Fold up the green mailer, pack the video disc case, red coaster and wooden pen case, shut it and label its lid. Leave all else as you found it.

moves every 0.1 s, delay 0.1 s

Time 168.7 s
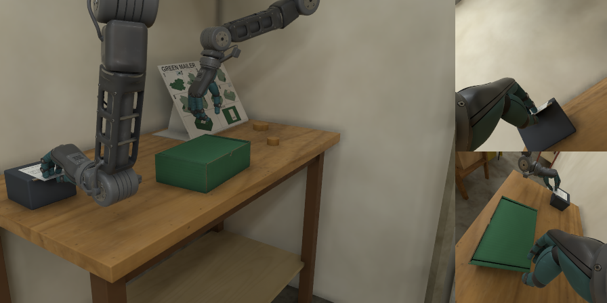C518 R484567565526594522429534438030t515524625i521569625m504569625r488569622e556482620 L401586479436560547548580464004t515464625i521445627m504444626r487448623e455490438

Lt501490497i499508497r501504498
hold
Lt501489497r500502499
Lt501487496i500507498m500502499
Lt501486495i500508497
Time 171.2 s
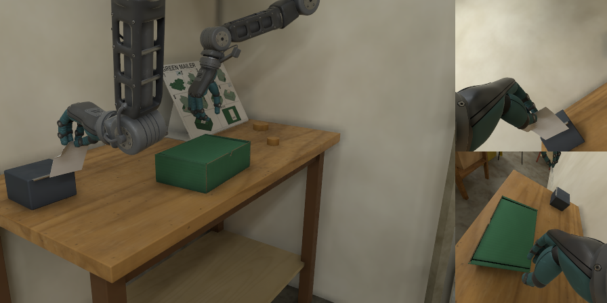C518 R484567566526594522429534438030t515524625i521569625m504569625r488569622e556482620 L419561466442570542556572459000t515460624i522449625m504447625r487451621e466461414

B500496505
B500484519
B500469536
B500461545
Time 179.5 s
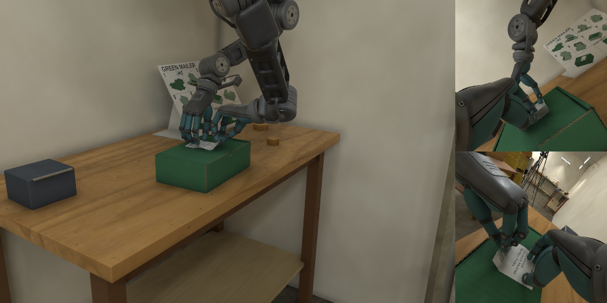C518 R477581544499600498452498412029t515524625i521568625m504567624r488569622e541494628 L495577535459587526574548453000t515460624i521448626m504448625r488454621e500483456

R501506502500500500500m500508503 L502498500t500510500i500486500m500490500r499482502
Ri500501500m499507502 L502497500t500512500i499487499r500486501
Ri500499500 L501497500t501511500i499493499r500490500
L501497499t501507501
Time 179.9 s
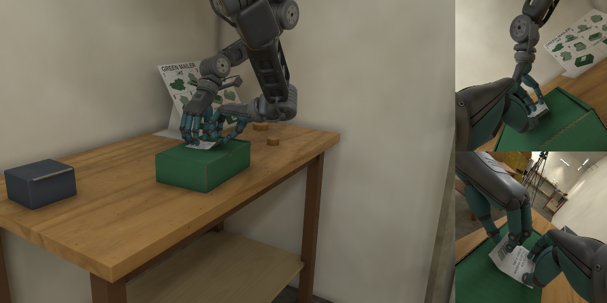C518 R477581544499600498452497412031t515524624i521571626m504571626r488569622e541494628 L495577536459588526574548453016t514469624i521437626m504439625r487439622e501483456

L504497497i500501500
Rm500503501 L509497495
Rm500502501 L514497493t501502500
Ri500499499 L513497493t500496500
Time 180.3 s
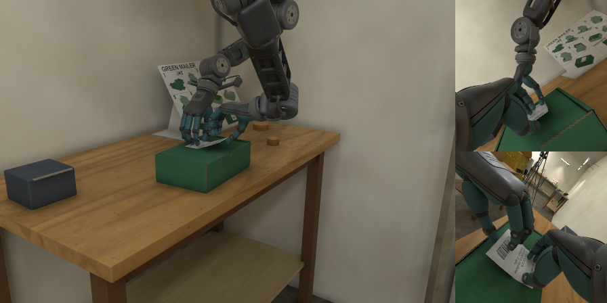C518 R477581544499600498452497412031t515525624i521570626m504572626r488569622e541494628 L497576535459588526574548453024t515475625i521436625m504437625r487437622e501482455

Rm500501501 L511497490t500494500
L509497486
R501503502 L504497475500502500500e492495483
R501499502m500500501 L497496461500503500500
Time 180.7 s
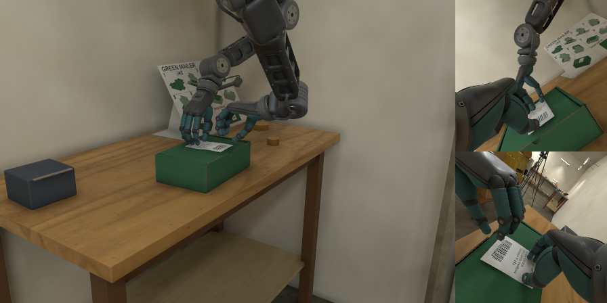C518 R477581544499600498452497412031t515524624i521569625m504571626r488569622e541494628 L501575531459588526574548453019t515470625i521436625m504437625r487437622e503480454

R502495501 L490496449499505499500
R503490499m500499500 L487496446499506499500
R508489495m500498499 L481498447499507499500
R515492491 L474501449499508499500
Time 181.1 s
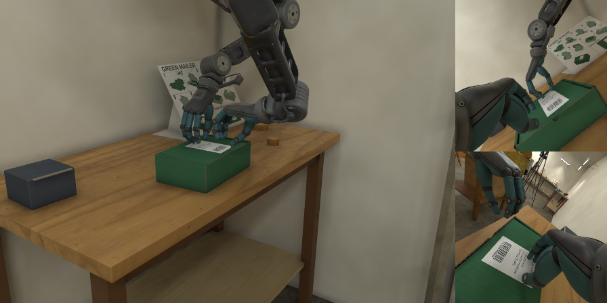C518 R478579544499600498452498412031t515524625i521569625m504571627r488569622e543494629 L499573513462588528571547448018t515470625i521436625m504437625r487437622e495475440

R519499490 L469503452499510499500e458486466
R516505491 L466503453499510499500
R510509494 L465503453499510499500
R504511497 L466503453498511499500
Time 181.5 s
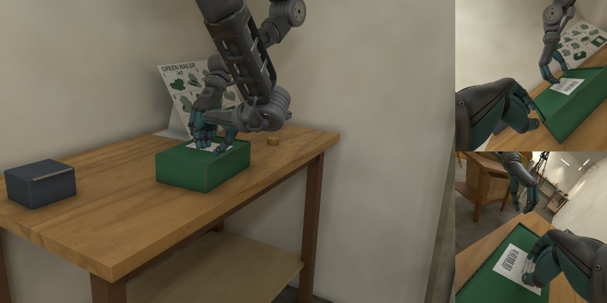C518 R484578541499600498452498412030t515524625i521569625m504570626r488569622e547492626 L487573493467589531565545438018t515470625i521436625m504437625r487437622e480469426

R502511499 L468503455498511499500
R499509501 L469503459499509499500
L478503470500507499500
R501502501 L489502484
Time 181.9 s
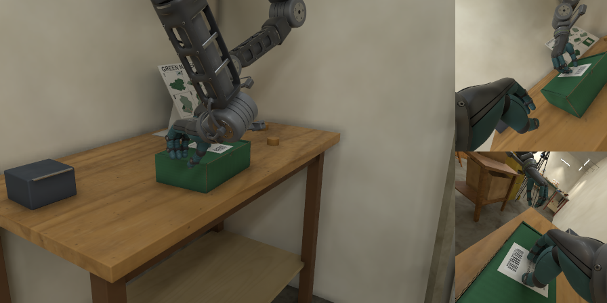C518 R485581540499600498452497412031t515524625i521569625m504570626r488569622e547493625 L475575475474590534556543429018t515470625i521436625m504437625r487437622e465463419

R501497501
R502492501t500501500
R505489498
R513490493
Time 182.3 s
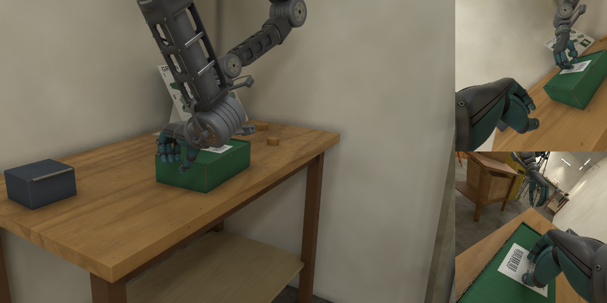C518 R486580540499600498452498412030t515524625i521569625m504570626r488569622e548493625 L472575471475591535554542427018t515470625i521436625m504437625r487437622e462462418

R519495489
R520501489
R514507492
R508510496
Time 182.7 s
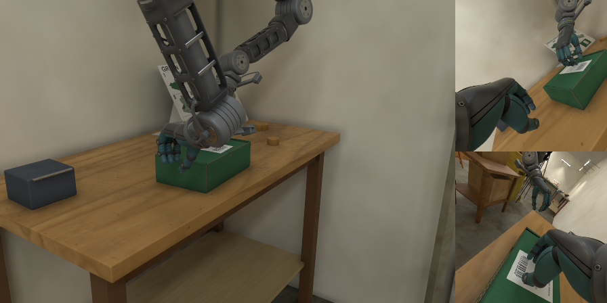C518 R492578537499600498452498412030t515525625i521569625m504570626r488569622e553491623 L472575471475591534554542427018t515470625i521436625m504437625r487437622e462462418

R502511499
R500510500
R500508500
hold
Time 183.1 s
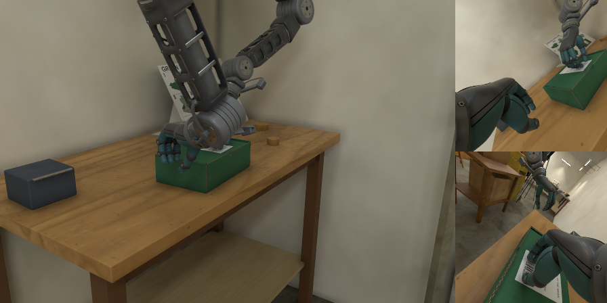C518 R494582536499600498452497412030t515524625i521569625m504570626r488569622e553491622 L472575471475591534554542427018t515470625i521436625m504437625r487437622e462462418

hold
hold
R500498501t500488500i500513501m500513500r500512500
R501490501t500482499i500516500m500517499r500513500
R501481503i500512500m500516499r500512500
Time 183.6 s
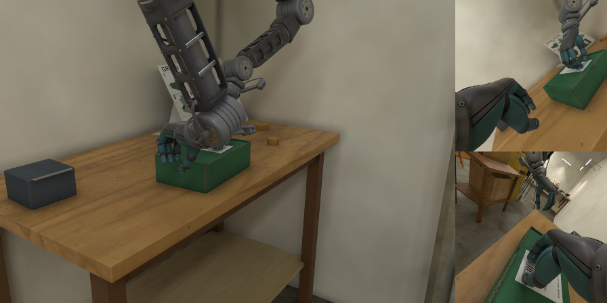C518 R494582536499600498452498412036t515522625i521572625m504572626r487572622e553491622 L472575471475591534554542427018t515470625i521436625m504437625r487437622e462462418

R504477509500501500500t500494500m500505500
R510478524500504500500t500500501m500499500
R517481538500508500500
R521483549501510500500t500502500
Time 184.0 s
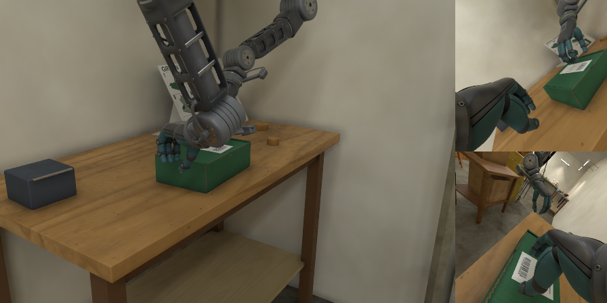C518 R495574540499600498450498413062t515508624i521584625m504586625r487584622e557487626 L472575471475591534554542427018t515470625i521436625m504437625r487437622e462462418

R522484552501510499500
R522484553501510499500
R523485553501510500500
R521486548501509500500
